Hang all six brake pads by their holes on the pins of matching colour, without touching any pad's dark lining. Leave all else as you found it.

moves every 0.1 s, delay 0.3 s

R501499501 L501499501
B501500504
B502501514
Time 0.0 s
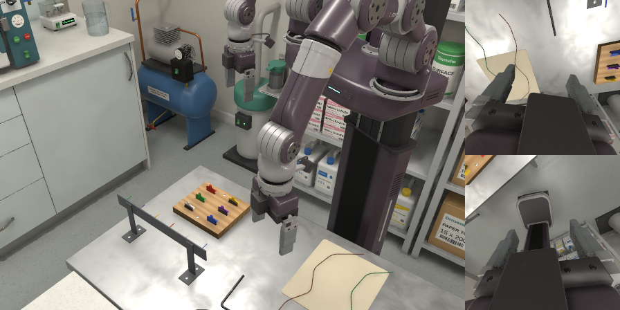C536 R504641519501600501452500588094e527522539 L519662399500600500451500587094e551552432

B504503528
B506505541
B507506553
B508506563
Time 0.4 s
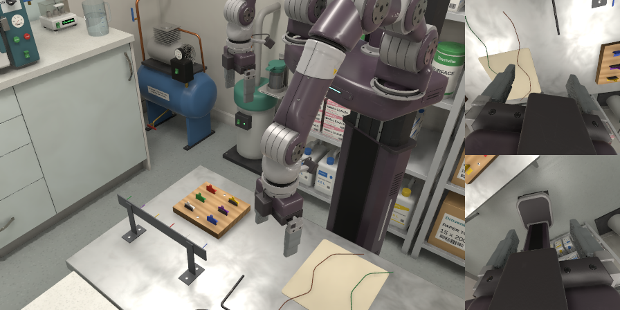C536 R503641516501600501450500586094e527522538 L522662397500600500449500586094e552552431

B510507571
B510508574
B510508577
B510508575
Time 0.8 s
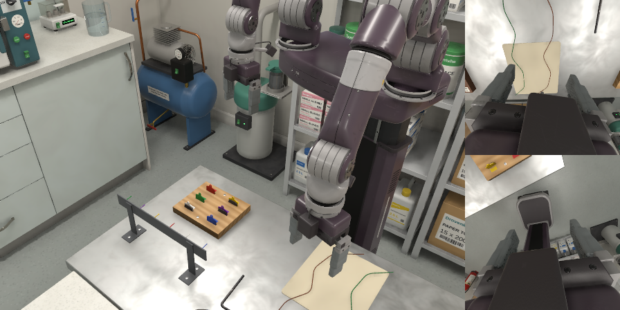C536 R505641498500600501436500577094e525522525 L543662383500600500436500577094e566553423

B510507572
B509507565
B508506554
B506505543
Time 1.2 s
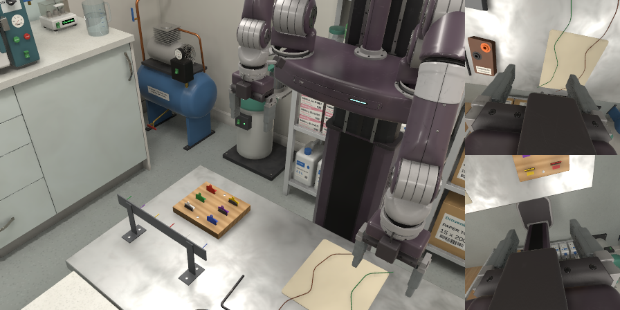C536 R512641475500600501421499561094e525522506 L574662372500600500420500561094e587552415

B504503531
B502501517
hold
hold
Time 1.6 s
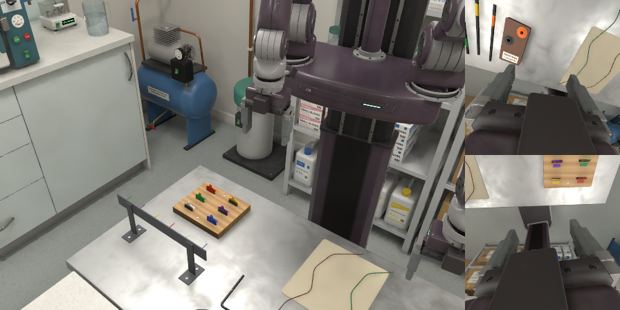C536 R519641460500600501413499549094e528522491 L596662367500600500412500548094e605552412

hold
hold
hold
R493502500
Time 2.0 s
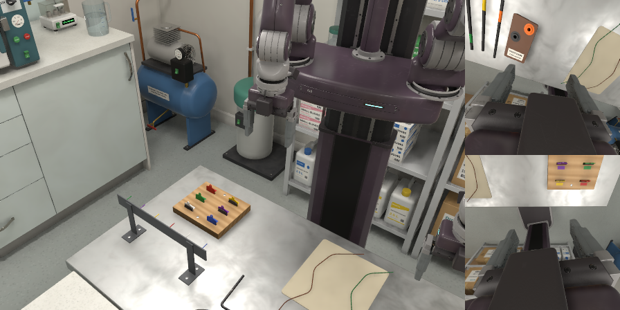C536 R520641459500600501412500547094e529522489 L598662368500600500411500546094e608552412

R484504499498502501500
R474507497496504502500
R467509495494507502500
R462510494492509503500
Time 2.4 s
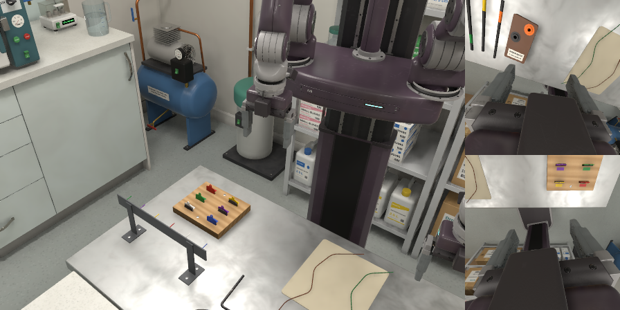C536 R518642459500600501412500547094e528522489 L598662367500600500411500546094e607552412

R462509494492509505500
R466508496494508505500
R472507497496506504500
R479505498497503503500
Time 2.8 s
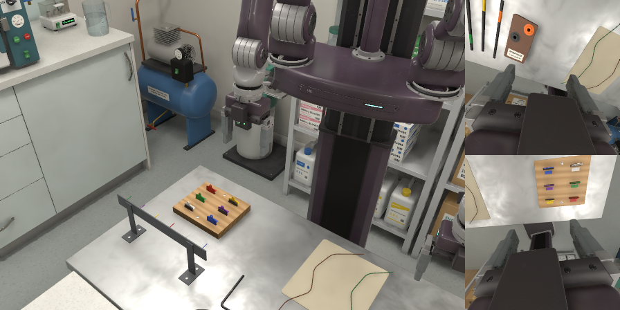C536 R504646456497600492417502556094e521525487 L598662367500600500411500547094e607552412

R484503499
R491501500
R497500501
hold
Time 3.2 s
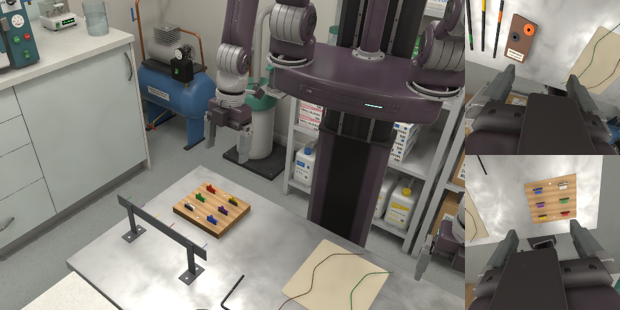C536 R494649454492599487421502562094e514528485 L598662367500600500411500547094e607552412

hold
hold
hold
R501499502
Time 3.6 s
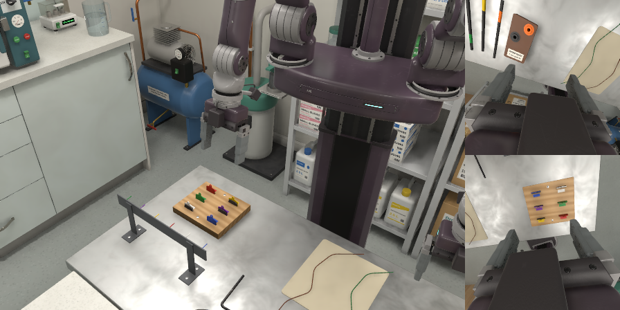C536 R492649454491599487421501562094e513529485 L598662367500600500411500547094e607552412

hold
hold
R500499501
hold
R499500501500501500460
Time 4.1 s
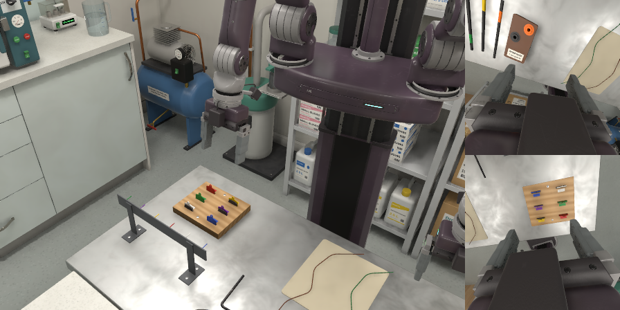C536 R493649454491599487421501562094e513529485 L598662367500600500411500547094e607552412

R496505501500501500460
R492510500500500500460
R486517500500500500485
R480524500500500501500
R474532500
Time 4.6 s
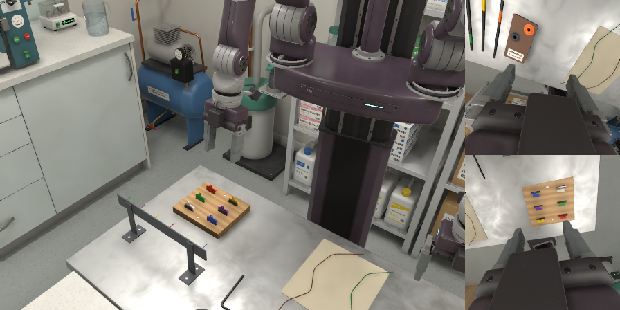C536 R492650454491599487422501562055e512530485 L598662367500600500411500547094e607552412

R471537500501500502500
R470540499
R472539499
R477534500499501501500
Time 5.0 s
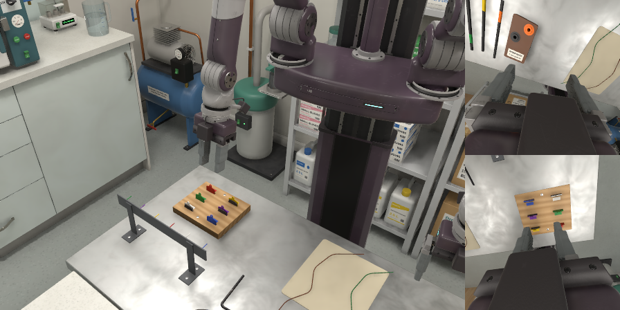C536 R484660453491599487422501562040e505538480 L598662367500600500411500547094e607552412

R483529501499501501500
R491521502
R497514502499500501500
hold
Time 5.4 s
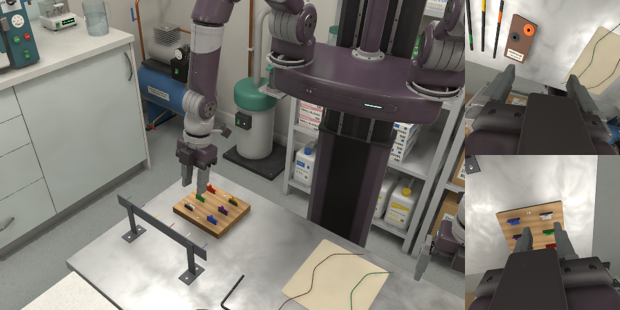C536 R473676452490599489422499563040e494553475 L598662367500600500411500547094e607552412

hold
hold
R500500502
hold
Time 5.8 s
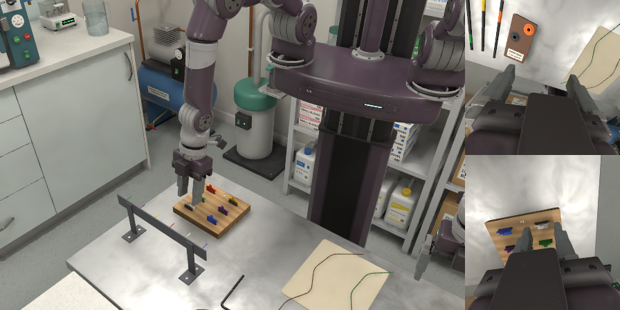C536 R470683452489599488422499563040e491560473 L598662367500600500411500547094e607552412

hold
R500505500501500499500
R500511499502500497500
R500514499
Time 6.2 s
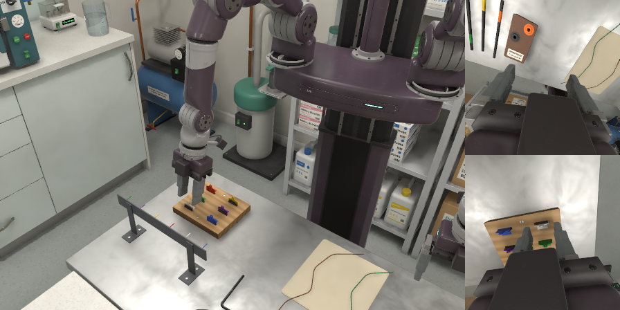C536 R470684452488599488422498563040e491560474 L598662367500600500411500547094e607552412

R500512500501499498500
R501509501
R501505501500500500500
hold
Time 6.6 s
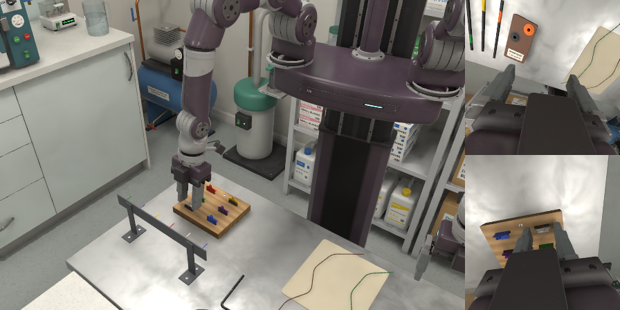C536 R470688452491599490422499563040e490564472 L598662367500600500411500547094e607552412

hold
hold
R500499501500500500497
hold
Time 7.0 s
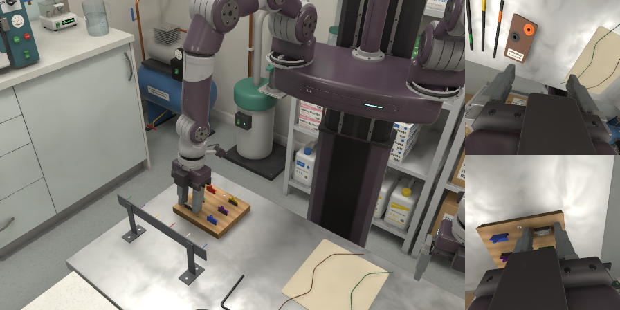C536 R470690452492599491422499562040e489567472 L598662367500600500411500547094e607552412

R500500501500500500497
hold
R501499501500500500497
hold
R500499501500500500497
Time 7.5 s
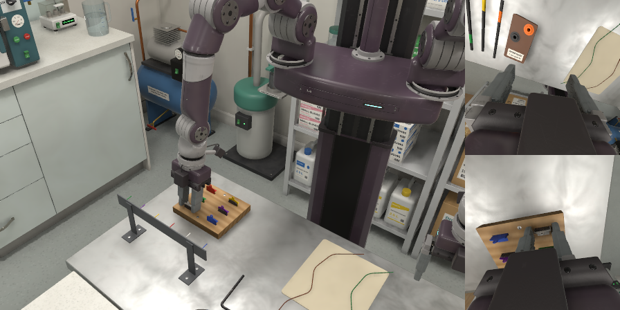C536 R470690452492599491422499562034e489567472 L598662367500600500411500547094e607552412

hold
R500499501500500500497
R501499501
R501499501500500500497
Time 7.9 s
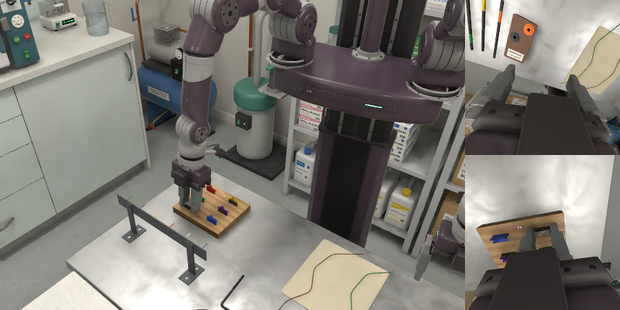C536 R470690451492599491422499562030e489567472 L598662367500600500411500547094e607552412

hold
R500499501500500500497
hold
hold
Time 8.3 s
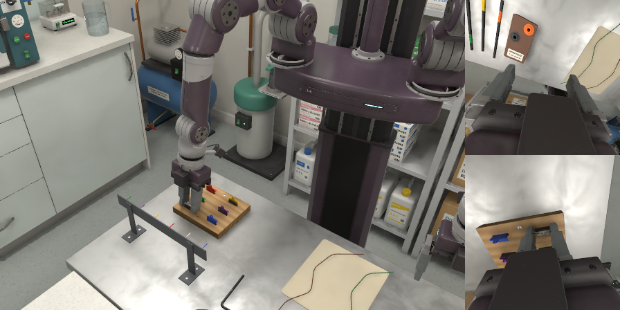C536 R470690451492599491422499562030e489567472 L598662367500600500411500547094e607552412

R501493501
R501485500
R502475496
R505470489
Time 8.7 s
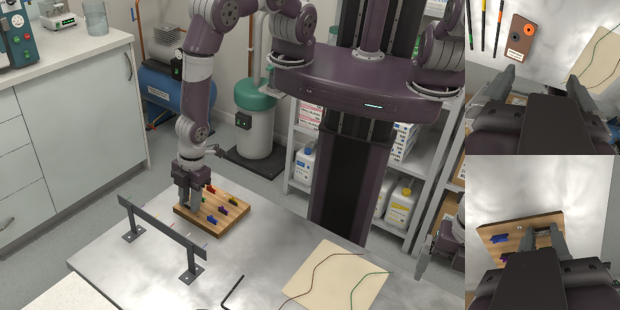C536 R470690451492599491422499562030e489567472 L598662367500600500411500547094e607552412

R510475473499500499500
R515483458
R517491451500500498500
R517495450
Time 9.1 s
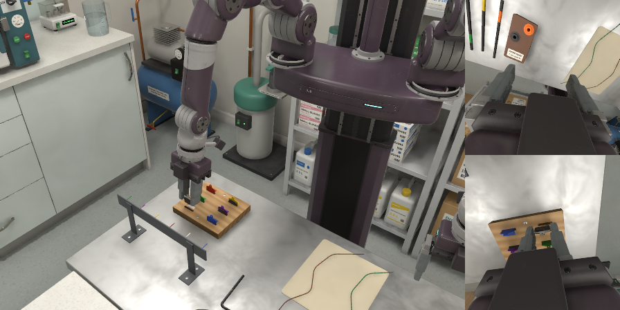C536 R471681449492599491422499563030e492559472 L598662368500600500411500547094e607552412

R513498456500500498500
R508499463
R502499470
R497499478
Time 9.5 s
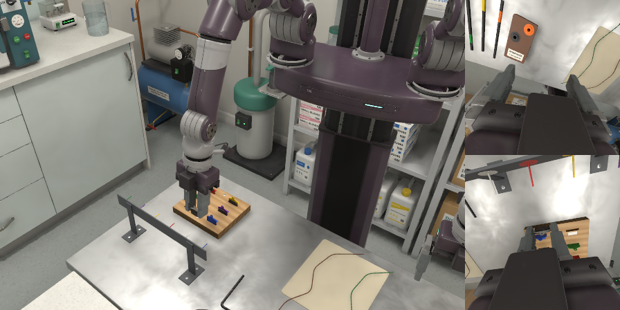C536 R477677430494599491422500563030e500559464 L598662367500600500411500547094e607552412

R495500486
R496500492
R497499496
hold
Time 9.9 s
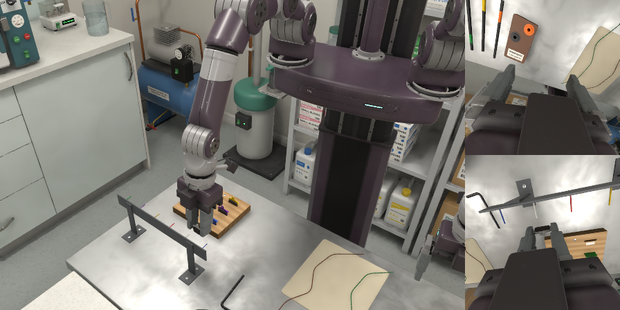C536 R479677417495600492422501563030e503564459 L598662367500600500411500547094e607552413

hold
hold
R499500500
R498500499
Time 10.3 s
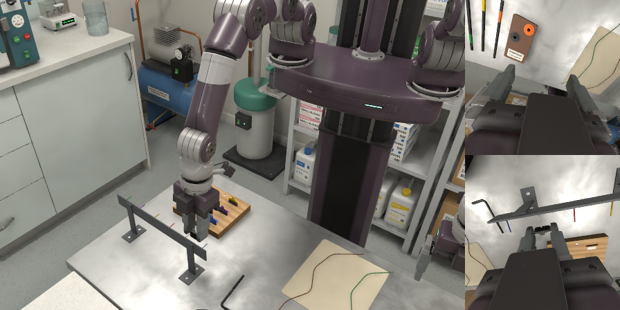C536 R477677414495599491422501563030e502566458 L598662367500600500411500547094e607552413

hold
R500499502
R498499499
R495499495
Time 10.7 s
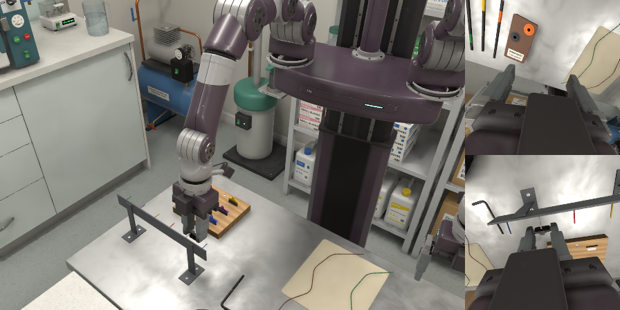C536 R477677414495599491422501563030e502567458 L598662367500600500411500547094e607552412

R495500495
R497500497
hold
hold
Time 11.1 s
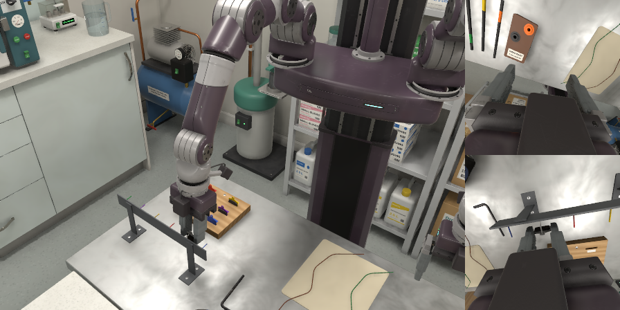C536 R475677412495599491422501563030e502568458 L598662367500600500411500547094e607552412

hold
R500499501
hold
R498500499
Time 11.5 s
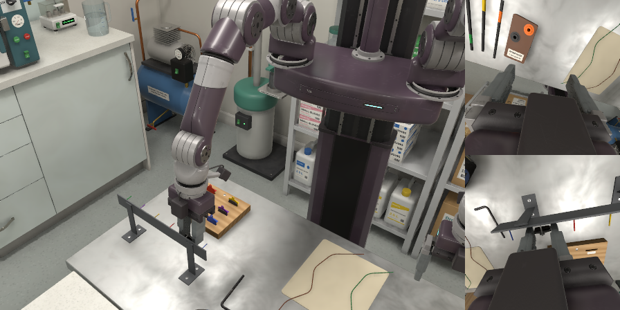C536 R475677412495599491422501563030e501569458 L598662367500600500411500547094e607552413

R497500497
R497500497
R498499498500500500511
hold
hold
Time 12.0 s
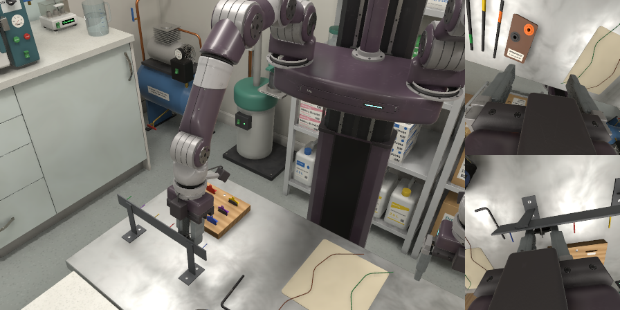C536 R474678411495599491422501563030e501570457 L598662367500600500411500547094e607552412

hold
hold
hold
hold
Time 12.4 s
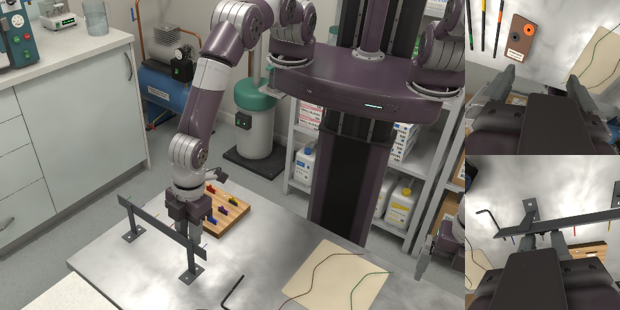C536 R473678410495600492422501563030e501571457 L598662367500600500411500547094e607552413

hold
R505499507
R510498514
R515499523499500500500
R518501530
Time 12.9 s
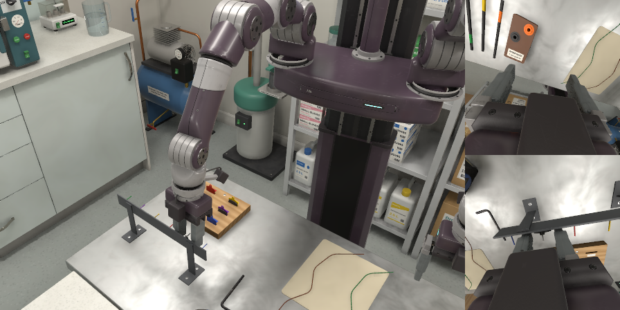C536 R474678410495599491422501563041e501571457 L598662367500600500411500547094e607552412

R518506539498500501500
R516510544497499502500
R513511542497499502500
R510510536498500502500
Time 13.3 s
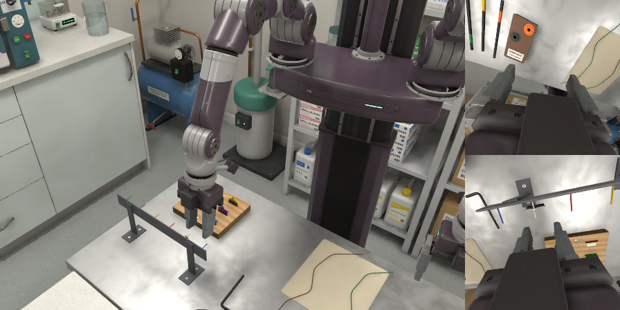C536 R480678420494599490422502563041e503564460 L598662367500600500411500547094e607552412

R507508526
R505505517
R502502509
R500500504
